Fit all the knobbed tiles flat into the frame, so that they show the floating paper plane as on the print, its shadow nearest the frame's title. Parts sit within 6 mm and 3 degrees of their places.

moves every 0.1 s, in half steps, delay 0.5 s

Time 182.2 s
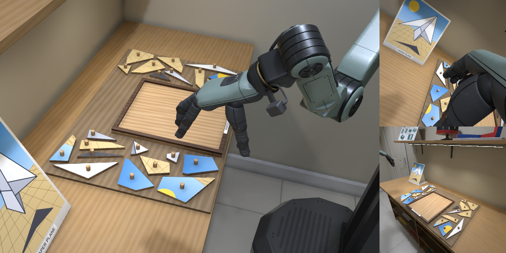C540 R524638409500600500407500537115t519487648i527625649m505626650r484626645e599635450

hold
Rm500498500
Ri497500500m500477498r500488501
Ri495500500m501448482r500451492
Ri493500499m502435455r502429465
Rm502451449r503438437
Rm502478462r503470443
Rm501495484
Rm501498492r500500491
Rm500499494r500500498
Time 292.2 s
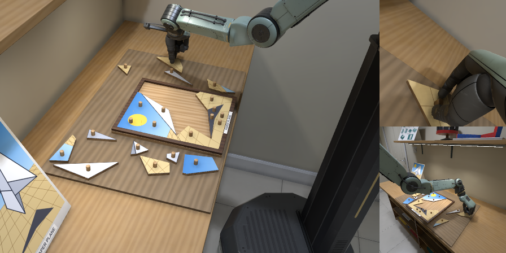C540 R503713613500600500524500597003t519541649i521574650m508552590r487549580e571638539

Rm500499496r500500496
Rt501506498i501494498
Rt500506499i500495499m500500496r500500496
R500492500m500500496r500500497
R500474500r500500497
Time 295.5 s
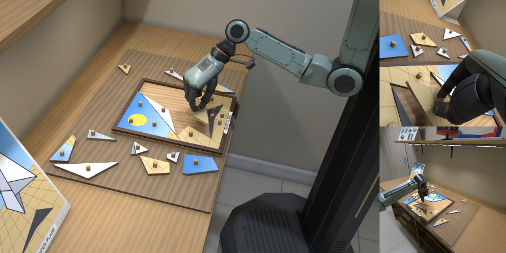C540 R525700517499600501416500446000t519544649i521571650m508553581r487550571e628654506

R496518509500506500500
R496528509
R497532507500502500500
R498532502
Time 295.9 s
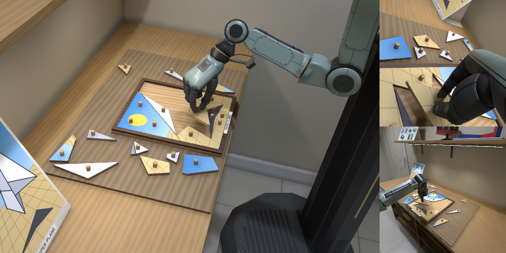C540 R525700516500600500416500446000t520544649i521571650m508553581r487550571e627654506

R500528500
R503520495
R506510491
R508502488
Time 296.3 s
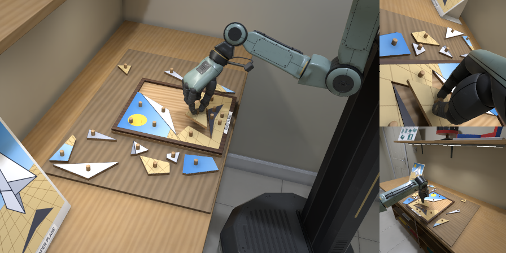C540 R525704518500600500415500448000t520544649i521571650m508553581r487550571e627654506

R510500486
R510500486
R510500486
R508500488
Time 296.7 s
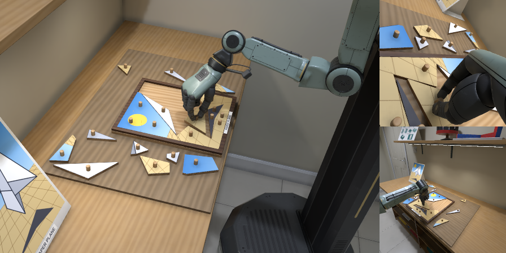C540 R525710517500600500415500448000t520544649i521571650m508553581r487550571e628654506

R506500491
R503502495
R502504498
hold
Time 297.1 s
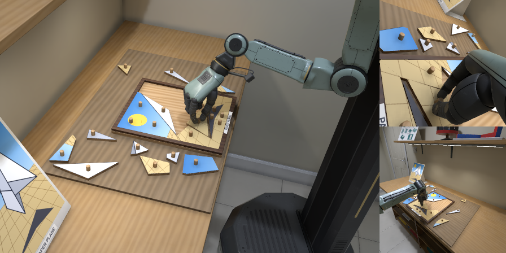C540 R527710515500600500415500448000t520544649i521571650m508553581r487550571e631654505

hold
R500500500t501504498i501496499
Rt500501500i500499500
R500498500t500499500i500501500
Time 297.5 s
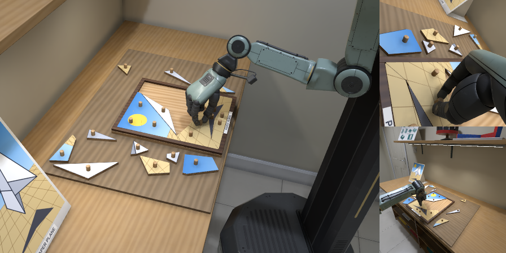C540 R528710513500600500415500448000t520544649i521571650m508553581r487550571e632654504

hold
Rt500499500i500501500
Ri500501500
Rt500497500i499503500
R500496500t500492500i499507500m500500502r500499502
R500482500t500491500i499508500m500500506r500499505
R498468502500502500500i499505500r500499506
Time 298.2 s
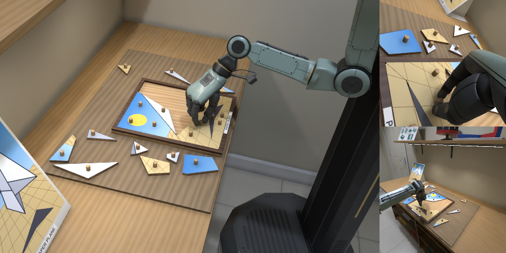C540 R528710513500600500415500448001t520542649i521572650m508553581r487550571e632654504

R497466515500512500500i500501500m499500506r500500506
R494470534500526500500m499500503
R494480558500544500500m500500503r500500502
R492488579500560500500
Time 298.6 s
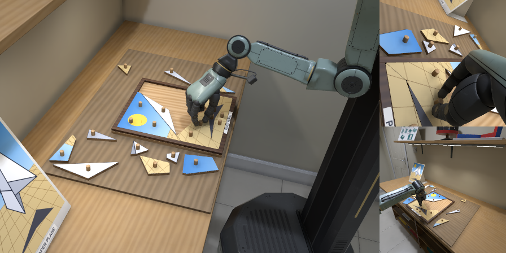C540 R528709513500600500415500448008t520538649i521577650m508553582r487549572e632654504

R496496586500566500500m500500501
R501500585502568500500
R507500584502568500500
R511500581502568500500
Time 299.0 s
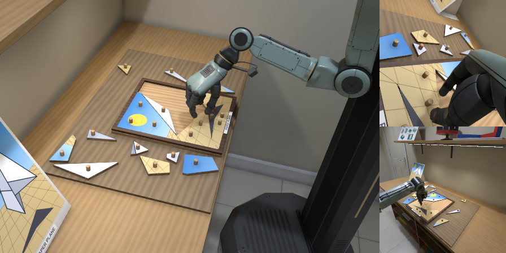C540 R527702518500600500408500461014t519533649i521580650m508552588r487549579e633654503

R517500580502570500500
R523500579504568499500
R529500578504568499500
R532502575502568500500
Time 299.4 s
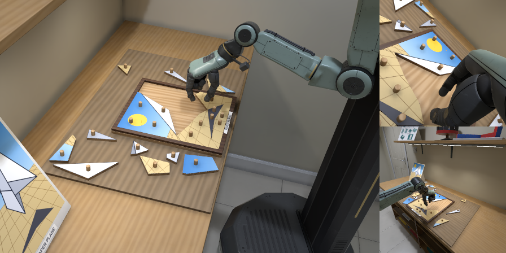C540 R527701537500600499401500511014t519533649i521580650m508552589r487549579e634653502

R538502574502568498500
R541504570502568498500
R537506558502556498500
R530508543502540498500
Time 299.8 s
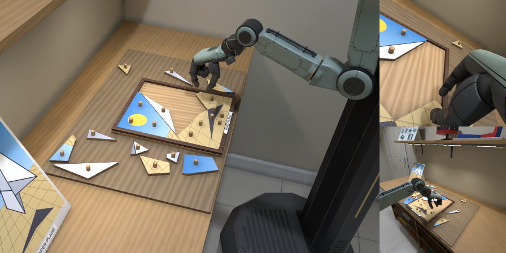C540 R531701555500600499420500559014t519533649i521580650m508552589r487548579e634653501

R518504521504522497500
hold
R500502500
R500502500500500500500
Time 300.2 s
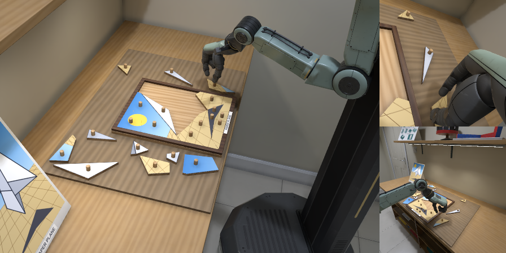C540 R539702569499600499454501589014t519533649i521579650m508552589r487548579e631654502

hold
R500504500t500503500i500498500
R500524500t500506500i500495500
R500544500
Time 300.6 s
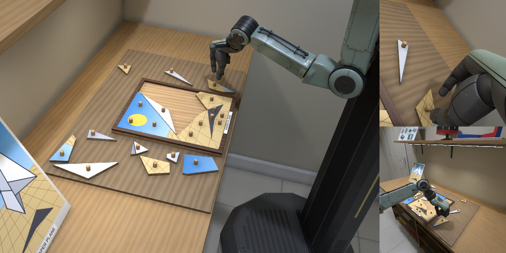C540 R543703575500600500472500596014t519533649i521579650m508552589r487548579e629654503

R500546500t500506500i500495500
R500536500t500505500i501495500
R500520500t500505500i501495500
R500508500t500505500i501495500
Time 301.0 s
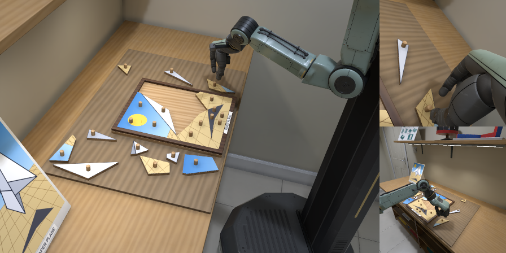C540 R543704575500600500472500596012t520534649i521579650m508552589r487548579e629654503

Rt500503500i500495500
Rt500504499i500497499
Rt500506498i500495498m500500497r500500497
Rm500500496
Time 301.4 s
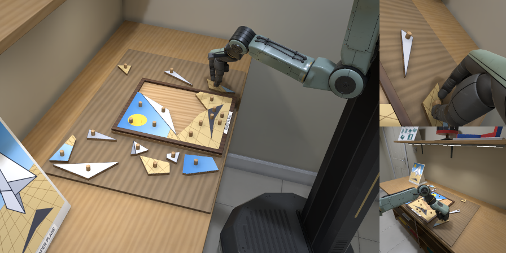C540 R543713575500600500472500596002t520541649i521572650m508552589r487548579e630654503

Rt500508498i501493498r500500496
Rt501507498m500500496r500500497
Rm500500496r500500497
Rm500500496r500501497
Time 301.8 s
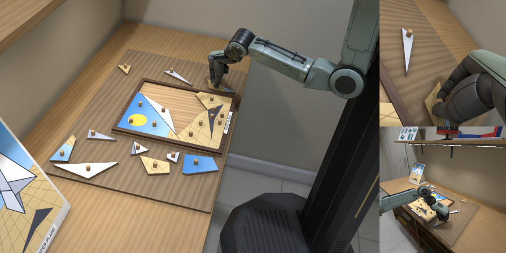C540 R543713575500600500472500596000t519543649i521570651m508552589r487548579e630654503

R500496500
R500478500m500500498r500501498
R500460498500498500500
R496452491500488500500
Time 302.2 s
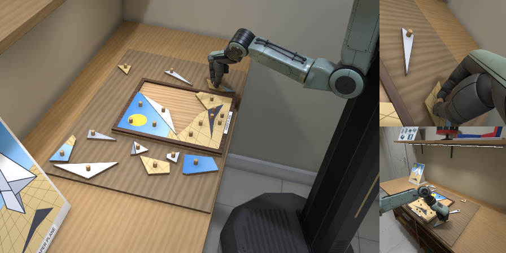C540 R543713575500600500472500596000t519544649i521570650m508552584r487549575e630654503

R490452477500474500500
R481462461500456500500
R474474446500438500500
R471486440500432500500
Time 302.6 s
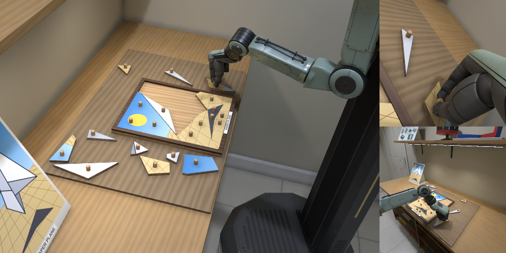C540 R543710575500600500472500596000t519543649i521570650m508553581r487550572e630654503

R468496439498430500500
R468500439498430500500
R469500441498430500500
R469500441498430500500
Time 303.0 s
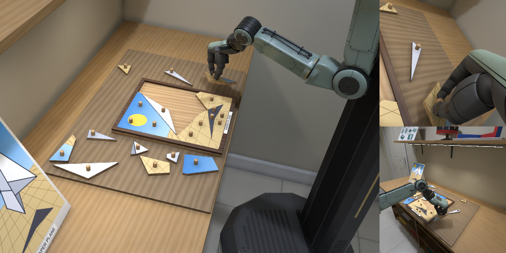C540 R540701568500600500448500585000t519544649i521570650m508553581r487550572e634654501

R471500440498430500500
R471502440496430501500
R469502441496430501500
R468500439498430500500
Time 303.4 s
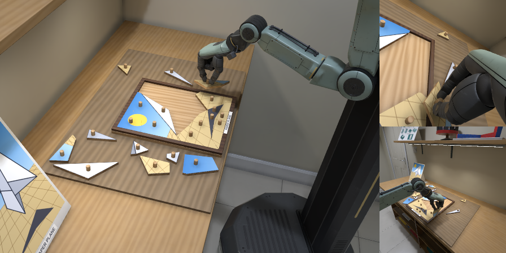C540 R533700555501600501412500547000t519544649i521570650m508553581r487550572e634653500

R468500439498430500500
R469500441496430501500
R469500441496430501500
R470500438498430498500
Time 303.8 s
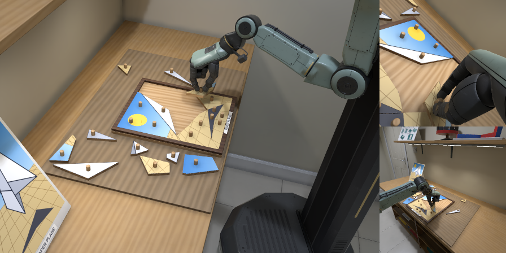C540 R526700541500600501400501495000t519544649i521570650m508553581r487550572e628654504

R471500440498432498500
R475500452498444498500
R481500463498458498500
R490500479498478500500
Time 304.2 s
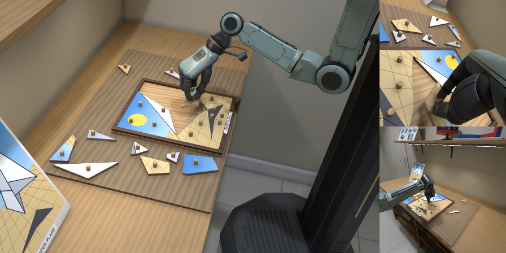C540 R519700528499600501417500444000t519544649i521570650m508553581r487550572e616655511

R497500494498494500500
R502500500
hold
R500502500
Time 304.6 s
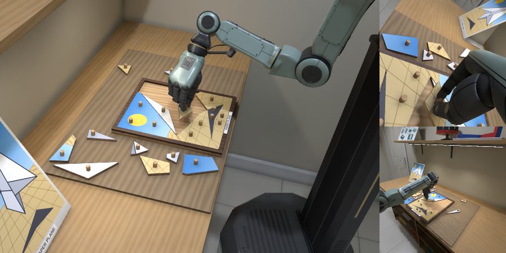C540 R513700516500600501451501413000t519544649i521570650m508553581r487550572e602653515

R498512502
R498522502500498500500
R500530502
R500534502
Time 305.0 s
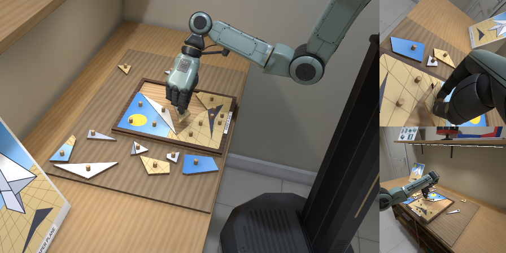C540 R513700515500600500457500410000t519544649i521570650m508553581r487550571e601653516

R500530500
R500524498
R501514494
R500506490
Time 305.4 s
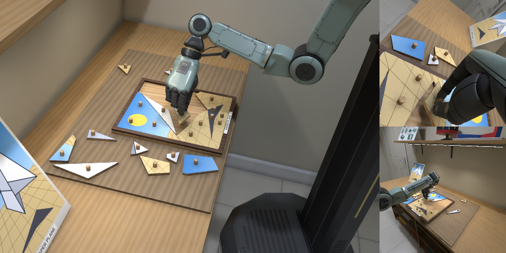C540 R512703515500600500458500409000t519544649i521570650m508553581r487550571e601653516

R500502488
R500500488
R498500490
R499500492
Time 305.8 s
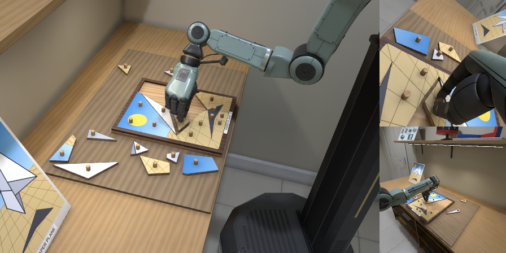C540 R512709515500600500458500409000t519544649i521570650m508553581r487550572e602653515

R501502496
R502504500
hold
hold
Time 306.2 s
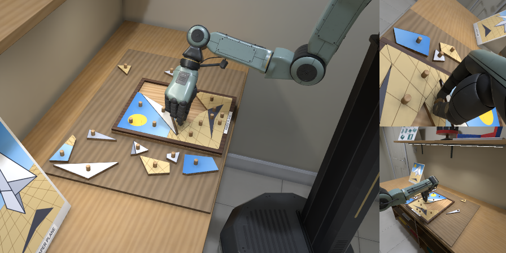C540 R512710512500600500458500409000t519543649i521570650m508553581r487550572e602653515

R500500500t502505499i501494499
R500498500t500502500i500498500
Rt500499500i500501500
hold
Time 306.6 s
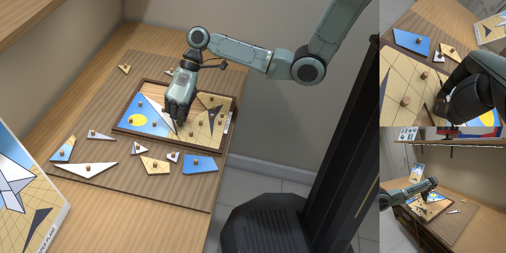C540 R512710511500600500457500410000t519544649i521570650m508553581r487550572e602653515

Rt500499499i500501499
Ri500501500
Rt500497500i499503500
R500496500t500493500i499507500m500500503r500499502
R500482500t500491500i499508500r500499505
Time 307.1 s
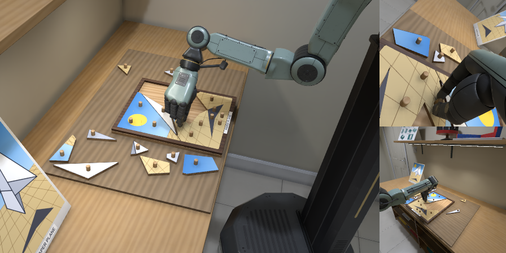C540 R512710511500600500458500409001t519542649i521571651m508553581r487550572e602653515

R498468502500502500500i499506500r500499506
R487464519500512500500m500500503r500500505
R473468540500522500500r500500503
R454480570500540500500m500500503r500500502
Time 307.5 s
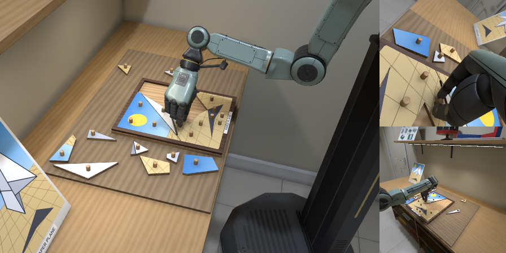C540 R512710511500600500458500409005t519539649i521574650m508553581r487550572e602653515

R436490595500556500500m500500503
R428496607500562500500r500500501
R427500609502562500500m500500503
R429500609502562500500
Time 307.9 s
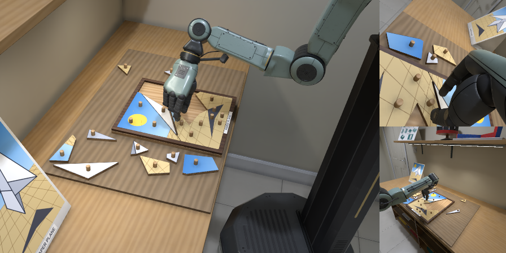C540 R509703516500600500450500414015t519532649i520580650m508552585r487549578e601653516

R429498609502564502500
R428500607502564502500
R428500607502564502500
R428500607502562502500
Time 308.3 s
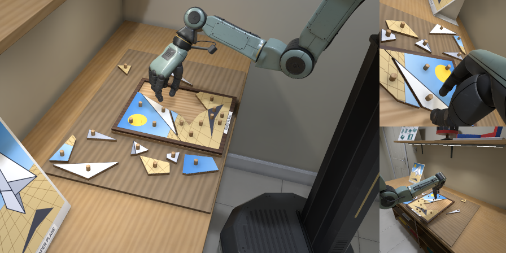C540 R494702538501600499417500444015t519532649i520580650m508552588r487549579e593650522

R428500607504562501500
R433500600504560501500
R438500593505556503500
R444502582505548503500
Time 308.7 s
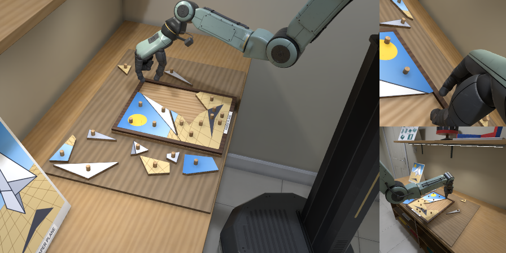C540 R479702563501600498401501490015t519532649i520580650m508552589r487549580e583646530

R453506568502540502500
R469504542502526502500
R487502517
hold
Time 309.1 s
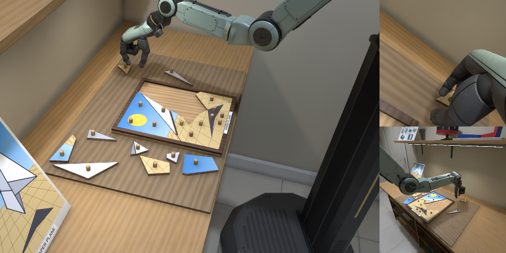C540 R466702583501600498405501530015t519532649i520580650m508552589r487549580e572639536

R502500498502500500500
hold
Ri500498500
R498516500t501504500i501494500
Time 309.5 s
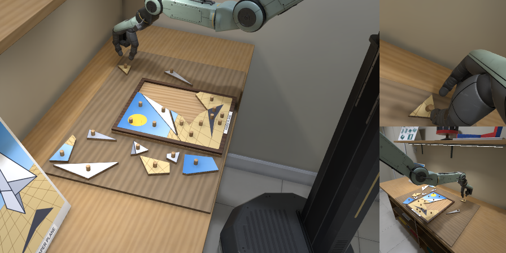C540 R457703595500600499415500552015t519532649i520580650m508552589r487549580e559628543

R498538502t501505500i501493500
R500548502i501493500
R500542500t500504500i501493500
R500526500t500504500i501493500
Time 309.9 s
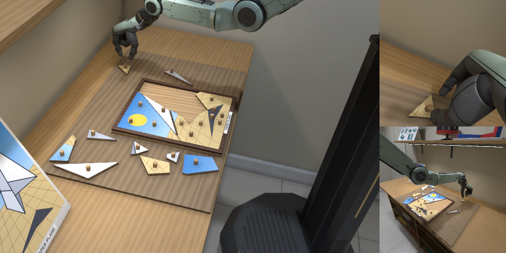C540 R457703595500600500415500553015t519532649i520580650m508552589r487549580e559628543

R500510500t500504500i501493500
R502504500t500504500i501493500
Rt500501500i500497499
Rt500505498i501493497m500500498r500500498
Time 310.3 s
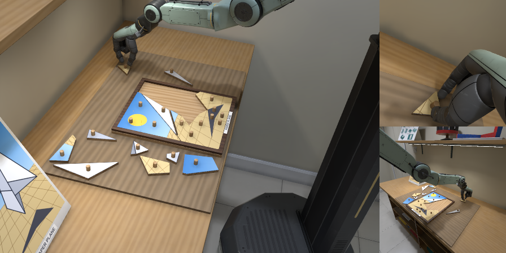C540 R457711596500600500415500552007t520537649i521573651m508552589r487549580e556625544

R500502500i501494497m500499496r500500496
Rt500508498i501493498
Rt501507499m500500496r500500496
Rm500500496r500500497
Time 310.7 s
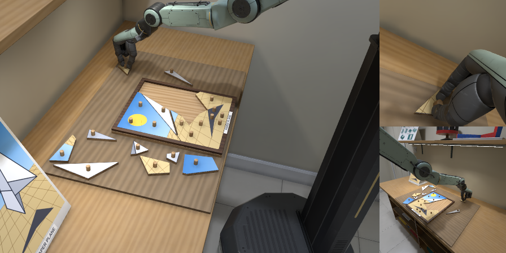C540 R457713596500600500415500552001t520539649i522567651m508552589r487549580e554622545

hold
Rm500500497r500501497
R500488500
R500466500
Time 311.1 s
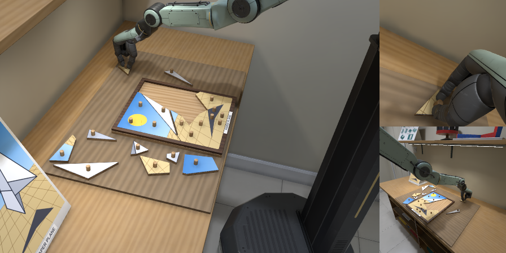C540 R457713596500600500415500552000t519540649i522567651m508552585r487549575e554622545

R507456493500496500500m500501499r500501499
R517458481500486500500
R525464471500478500500
R537470457500468500500
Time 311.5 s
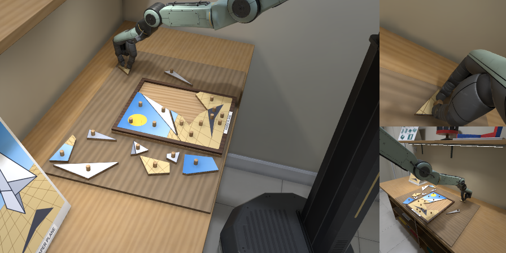C540 R457712596500600500415500552000t519540649i522567651m508552581r487550572e555623545

R548480442500456500500
R557486435498448500500
R565492425498440498500
R572498414498434498500
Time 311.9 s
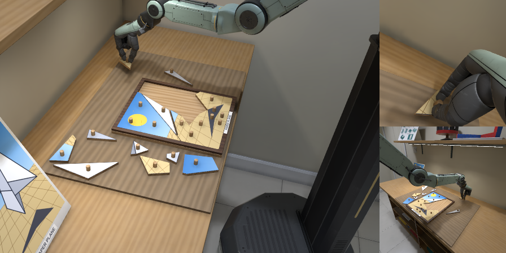C540 R459704593500600500411500546001t519540649i522567651m508553580r487550571e561629542

R577502409498430498500
R580502406498428498500
R580502406498426498500
R580502406498426498500
